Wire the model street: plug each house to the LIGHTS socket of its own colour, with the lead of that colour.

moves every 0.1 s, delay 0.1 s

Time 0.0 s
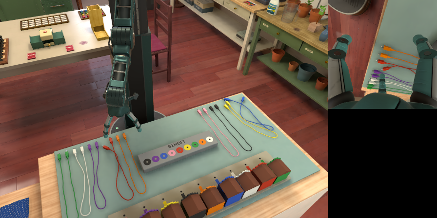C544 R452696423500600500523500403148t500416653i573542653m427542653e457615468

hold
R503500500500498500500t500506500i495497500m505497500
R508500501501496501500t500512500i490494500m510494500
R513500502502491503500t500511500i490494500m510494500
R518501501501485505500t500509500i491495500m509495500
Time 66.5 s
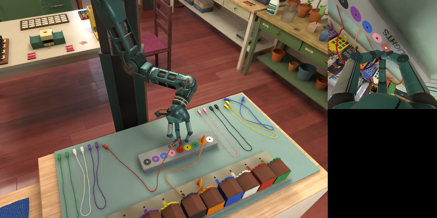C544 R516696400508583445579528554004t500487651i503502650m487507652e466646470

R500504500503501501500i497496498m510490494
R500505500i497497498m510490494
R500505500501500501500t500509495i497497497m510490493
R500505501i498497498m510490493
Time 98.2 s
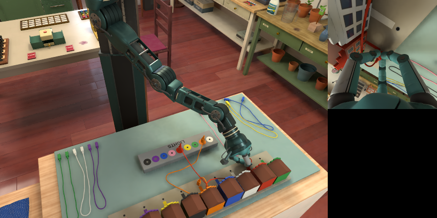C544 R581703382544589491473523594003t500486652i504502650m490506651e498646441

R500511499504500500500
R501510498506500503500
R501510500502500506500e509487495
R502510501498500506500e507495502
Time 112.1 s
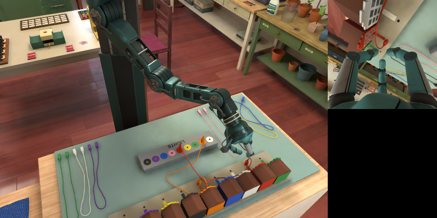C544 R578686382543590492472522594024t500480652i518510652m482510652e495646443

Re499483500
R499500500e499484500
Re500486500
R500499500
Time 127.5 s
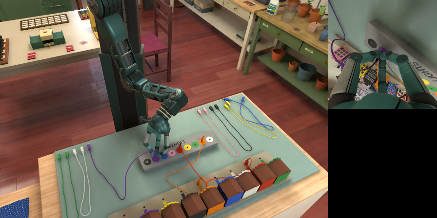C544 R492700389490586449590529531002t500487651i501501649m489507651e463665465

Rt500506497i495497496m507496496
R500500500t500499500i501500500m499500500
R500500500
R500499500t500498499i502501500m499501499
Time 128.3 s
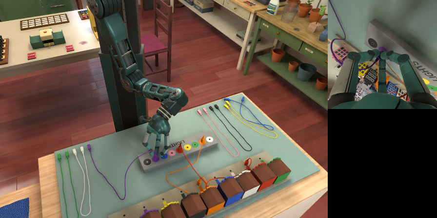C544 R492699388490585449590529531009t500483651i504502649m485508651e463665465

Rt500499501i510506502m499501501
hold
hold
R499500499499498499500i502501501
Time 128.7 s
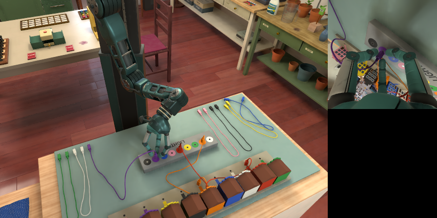C544 R492699388490585449590529531022t500480652i516509652m483510652e463665465

R499499498498497498500
R499499498
hold
hold
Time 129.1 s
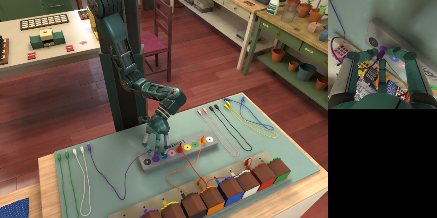C544 R491699388493585447590528533023t500480652i518510653m483510653e462666466

hold
Rt500505500i495497500m504497500
hold
Rt500505500m505497500
Rt500505500i495497500m505497500
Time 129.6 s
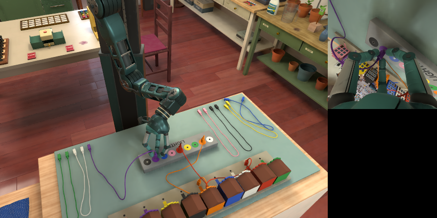C544 R491699388493585447590528533017t500484652i515508653m485508653e462666466

Rt500501500i495497500m501500500
Ri495497500
Rt500499499i495497499
Ri495497499
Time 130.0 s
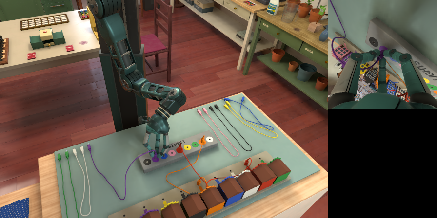C544 R491699388493585447590528533011t500485653i509505653m486508653e462666466

Rt500504499i497498498m505497498
Rt500508497i493496495m510494495
Rt500509496i492495494m512493494
hold
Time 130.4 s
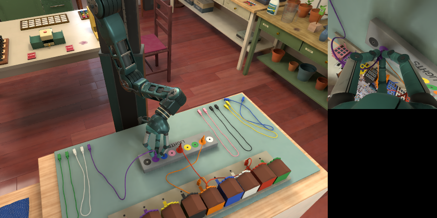C544 R491699388493585447590528533007t500486652i506503652m488507653e462666466

R500500500i493496496
hold
Rt500508497m511494494
hold
Rt500509496
R500501500501500499500t500514493i486492491m518490489
R500503499504500499500t500519489i480489485m524486483
R499505499506500499500t500520488i480488484m525486482
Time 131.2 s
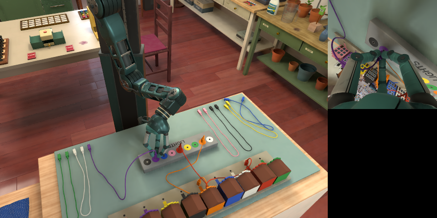C544 R492699388493585448590528533005t500487652i505503651m488507653e462666466

R499506499506500499500t500522487i478487482m527484479
R500508499504500499500t500522487i478487482m528484479
R500511499501500500500
R499512499501500499500
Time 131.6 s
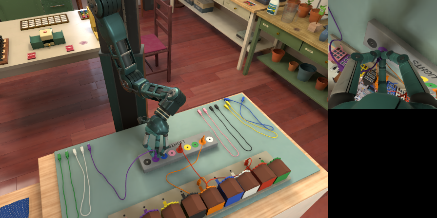C544 R492699388494588453591524534003t500488652i503502650m489507652e462665464

R498511498503500496500i477487480
R498510496506500496500
R499510496507500501500
R501510496506500506500
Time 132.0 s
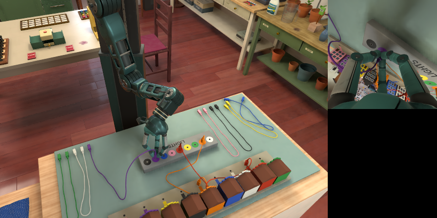C544 R491700388498589454592520535002t500488651i503502650m489507652e461665464

R502511498502500508500
R502508499499500505500
R500508500499500499500
R499508499500500496500
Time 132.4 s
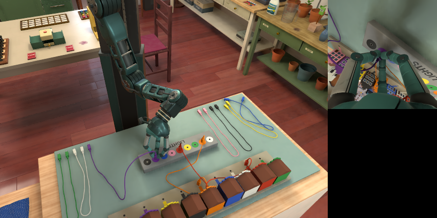C544 R492700388491590457590526535003t500487652i503502650m489506652e464664462

hold
hold
R500503499
R500498499
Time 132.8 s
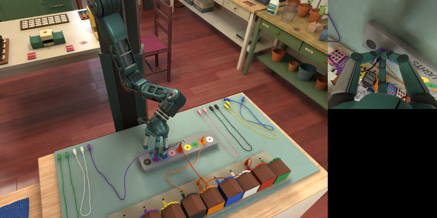C544 R491700388494589455591523534003t500487652i503502650m489507652e463665463

R500497500
R500498500
hold
hold
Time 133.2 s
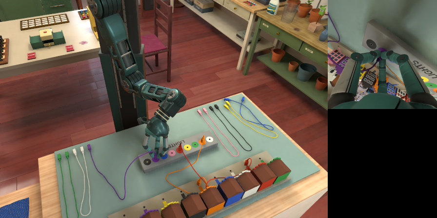C544 R491700388494590457591523535003t500487652i503502650m489506652e463665463

hold
R500498500
R500497500
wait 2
Rt500512494i488493491m515491491
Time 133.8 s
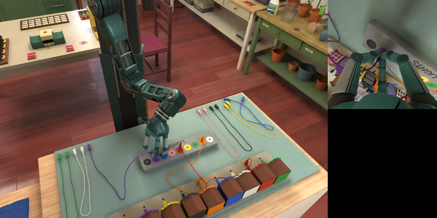C544 R491700388494590457591523535003t500487652i503502650m489506652e463665463

Rt500500499i499500500m501500500
Rt500499500i501500500m499500500
Rt500499500i501501500m499501500
R500497501t500499499i501501499m499501499
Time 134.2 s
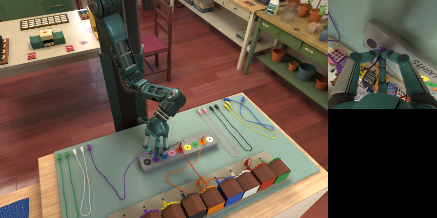C544 R491700388494590456591523535007t500485652i505503651m487508653e463665463

R500497501t500498499i502501499m498501499
Rt500494500i510506501m495503499
R500500501t500494500i511506502
R500500500t500497500i509505502m498501500
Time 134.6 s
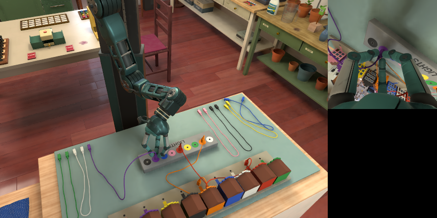C544 R492698388494590456591523535016t500481652i510506650m484509652e463664463

R500500500i505503501
Rt500501501m500500501
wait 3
R500501500
R500502501
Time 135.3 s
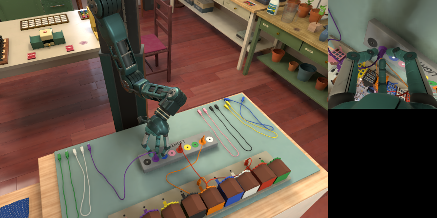C544 R492698388494590456591523535024t500480653i517510652m482510653e463664462

hold
hold
hold
R499493503500498501500
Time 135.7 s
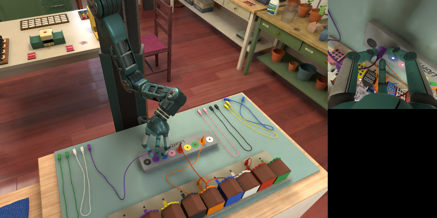C544 R492699388494590456591523535024t500480653i517510652m482510653e463665463

R499484505500496502500
R499471507503493504500
R500461506507489506500
R500453505509486508500
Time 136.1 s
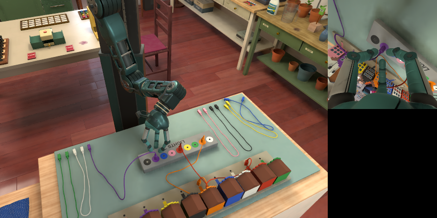C544 R491690390494591458587525542024t500480653i517510652m482510653e463665463

R496450506511486509500
R483459508513487509500
R469472509514488510500
R457492507516491510500
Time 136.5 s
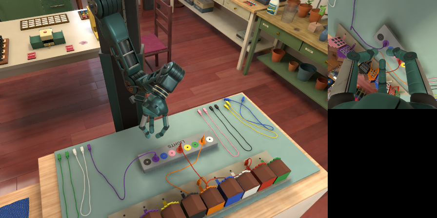C544 R487672394489595472573527563024t500480653i517510652m482510653e468662458

R451508503519494509500
R449518500521496508500
R451522497522497507500
R452523496523498506500
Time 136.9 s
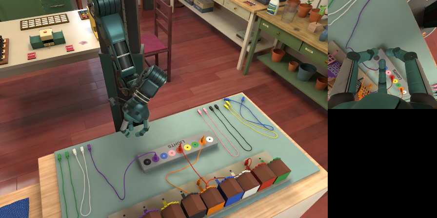C544 R466676395478598498564516575024t500480653i517510652m482510653e462662454

R452523495523499505500
R452524495523499505500
R451525496523499504500
R452525496523499503500
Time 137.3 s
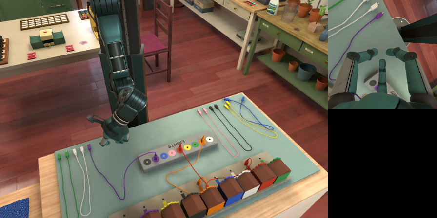C544 R446686394471591531563494578024t500480653i517510652m482510653e454661447

R453525496523499503500
R458524497522498502500
R464524500519499501500
R476521503512499501500
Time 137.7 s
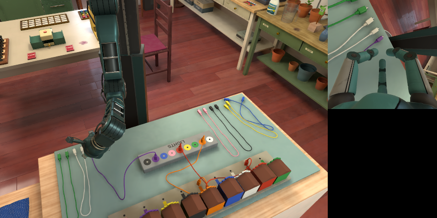C544 R427696393467574559562470573024t500480653i517510652m482510653e448657438

R488517506506500500500
R496511506503500500500
R498507504
R499504502500500500500
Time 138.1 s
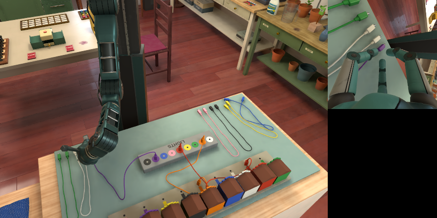C544 R421702395467568566562463569024t500480653i517510652m482510653e445655435

hold
hold
hold
R498500505502501501500
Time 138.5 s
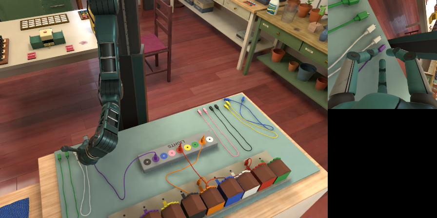C544 R421703396467568566562463569024t500480653i517510652m482510653e445656436

R495502510505501503500
R494506513508501504500
R494509512509501504500
R496510508507501503500
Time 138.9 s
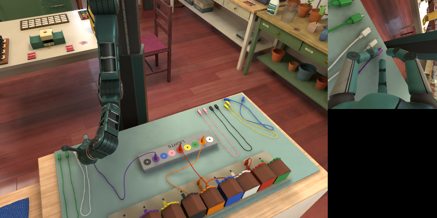C544 R419704400465561571565461565024t500480653i517510652m482510653e445656436

R498509504
R499506502502500501500
R499505501
hold
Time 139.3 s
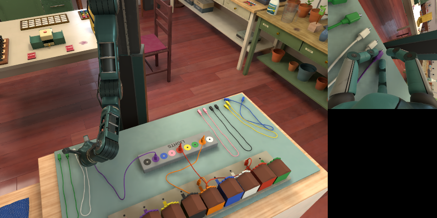C544 R418707402464556575566459562023t500480653i517510652m482510653e445655434

Rt500499500
hold
hold
hold
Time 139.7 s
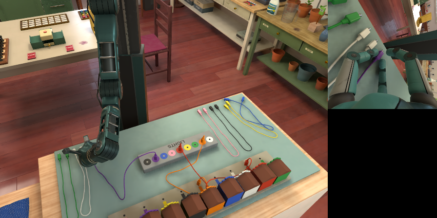C544 R418707402464556575566458562023t500480652i517510652m482510653e445654434

hold
Rt500504500i497498501m504498500
Rm505497500
Rt500505500i496498500
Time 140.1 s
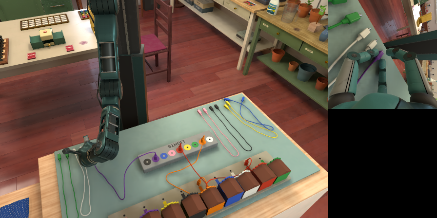C544 R418707402464556575566459562020t500482652i516509653m484509653e445654434

Rt500505500i495497500m505497500
Rt500505500i495497500m505497500
Rt500499500i495497500m500500499
Ri495497500m500500499
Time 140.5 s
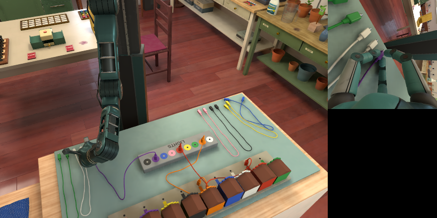C544 R418708402464556575566459562011t500486653i511506653m487507654e445654434

Ri495497500
R500500500t500501499i497498499m501499499
Rt500505499i496498497m506497498
Rt500508497i493496494m510494495
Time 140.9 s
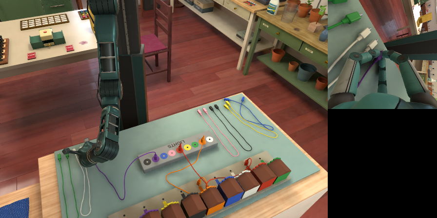C544 R418708402464556575566459562008t500485652i506503652m487508653e445655434

Rt500507497i495497496m509495496
R500498500t500504498i500500499m505497497
R501493499499500499500t500504498m506496497
R502485497497500499500t500505498i499499500m507496496
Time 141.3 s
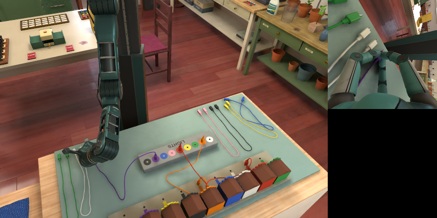C544 R418707402464556575566459562004t500486652i503502649m488507652e445655434

R504476493493501498500t500504498m506496497
R509469489490501496500i500500501m505497497
R517466482486501494500i499499499m506496497
R523467476484501494500t500506497i498499498m507496496
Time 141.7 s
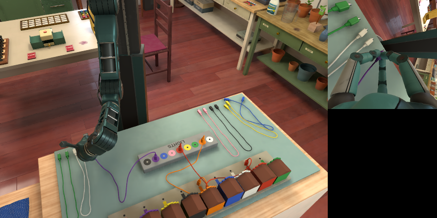C544 R421697398468566568565463567004t500486652i503502650m488507652e445656436

R527468473484501494500i497498498m508495496
R528471472484501493500
R529473472483501493500i498499499
R529474472483501493500
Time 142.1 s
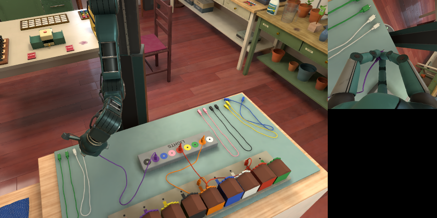C544 R433684386476584550563474574004t500486652i502501649m488507652e448653433

R530476472483501493500m507495496
R530479471483502493500
R531482470483502493500
R532485469483501493500
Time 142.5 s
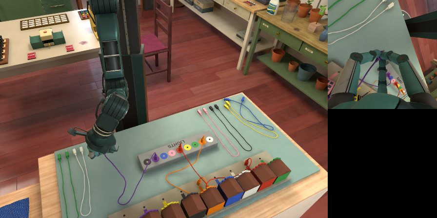C544 R446675374486595527562487577004t500486652i502501649m488507652e452649428

R532488469483501493500
R532492469483501493500
R533495469483501493500
R533498469483501493500i497498498m508494496
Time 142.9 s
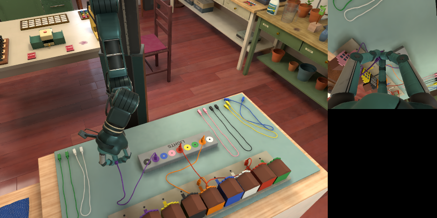C544 R460670360496600503563500578004t500486652i502501649m488507652e457646426

R533501468482501493500
R533504468482501493500t500507497i496498497m509494495
R532509469482501493500t500508497i495497497m510493495
R527519473482501493500t500508496i495497496m510493494
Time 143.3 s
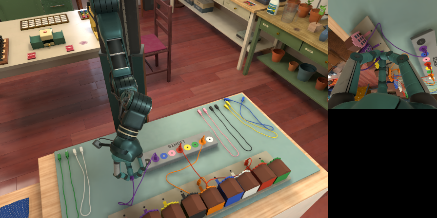C544 R475671346507597478564512576003t500486652i502501649m488507652e461646427

R517534484482501494500m510493494
R507545494483501494500m510493494
R501547501485501494500i495497497m510493494
R498541504488501495500m510493494
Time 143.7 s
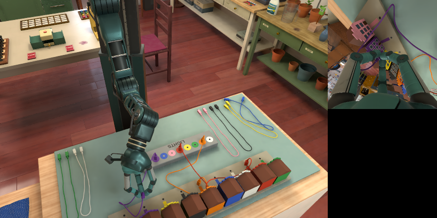C544 R482685339515588456567524570003t500486652i502501649m488507652e461652435

R498531504492501497500t500507497i497498498m508493495
R499521502496500499500t500505498i499499499m506494496
R500513500m506494496
R499508500m506494496
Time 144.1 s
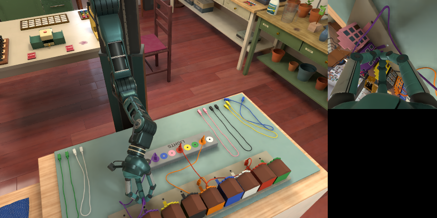C544 R481697340518583447568528567003t500486652i502501649m488507652e458658443

Rt500506497m508495496
hold
hold
R500503501502500500500t500507497i497498498m510494495
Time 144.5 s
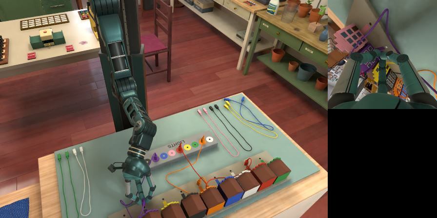C544 R481698340518583447568528567003t500486652i502501649m488507652e457658443

R500505501504500500500t500509496i494497497m512493493
R499506501505499500500m513493493
R499505501504499499500t500510495i494496496
R499505501503500499500
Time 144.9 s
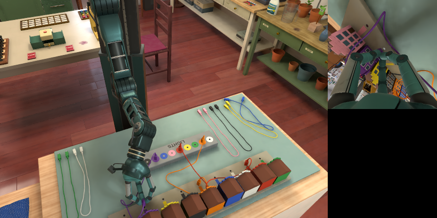C544 R481700340518585451568525569003t500486652i501501649m488507652e458657442

R500505501
R501504501
R502503501
R499503499t500511495i493496495m515492491
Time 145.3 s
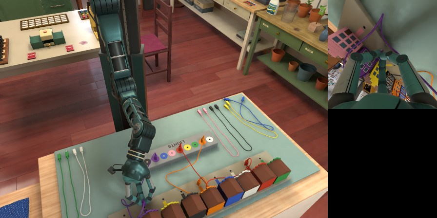C544 R481702341519586453568523569002t500487652i501501649m488507652e458657441

R497504498t500512494i491495494m516491490
R499504499t500514493i489494493m518490489
R503503500
R502503500
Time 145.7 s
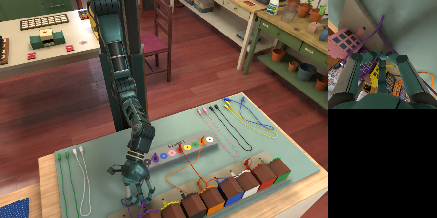C544 R481702340519586453568523569001t500487652i501500648m488507652e457657441

R499504498
R499505498
R500506499
R501506500
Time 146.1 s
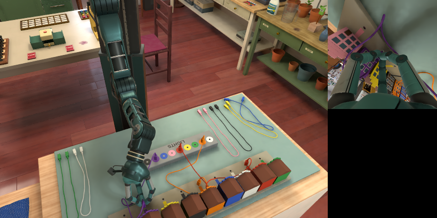C544 R481702340519586453568523569001t500487652i500500648m488507652e458657440

hold
hold
R500507499500500500500t500515492i488493491m519489487
R500509499499500500500t500516491i487492490m521488486
